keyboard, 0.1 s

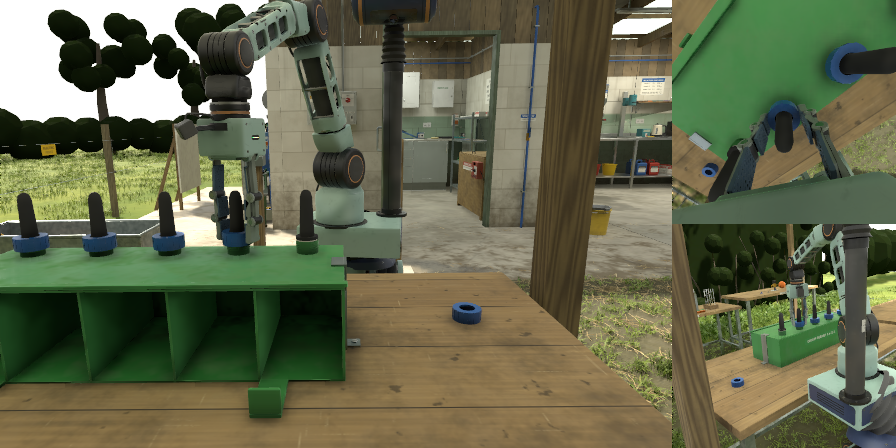R -171 167 735, 0 100 0, -89 0 45, 49. Base. Camera 350, 0 21 98, 100 1 0

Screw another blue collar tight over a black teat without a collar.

> f2 x9
